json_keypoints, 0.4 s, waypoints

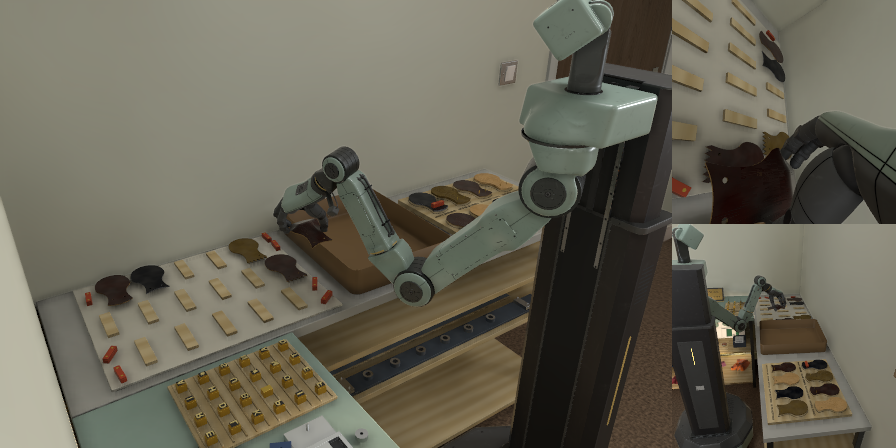R 360 -545 161, -32 -31 -89, 73 -68 -2, 82, tips 19 5 148, 31 106 150, 8 106 150, -13 49 78. Base. Camera 1027 688 879, -47 -76 -45, -84 54 -2
{"arm": {"points": [398.0, -506.9, 268.3, 322.3, -509.8, 162.2, 396.9, -579.3, 159.8], "thumb": [19.2, 4.8, 148.4], "index": [30.7, 106.0, 150.0], "middle": [7.9, 105.7, 149.8], "ring": [-13.4, 48.6, 78.0]}, "base": [0.0, 0.0, 0.000]}

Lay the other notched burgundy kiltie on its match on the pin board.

{"arm": {"points": [397.5, -506.8, 268.5, 322.8, -510.5, 162.3, 395.7, -578.4, 160.1], "thumb": [19.2, 6.3, 148.4], "index": [30.5, 104.5, 150.1], "middle": [7.9, 105.8, 149.8], "ring": [-13.3, 48.5, 77.6]}, "base": [-109.1, -0.1, 0.003]}
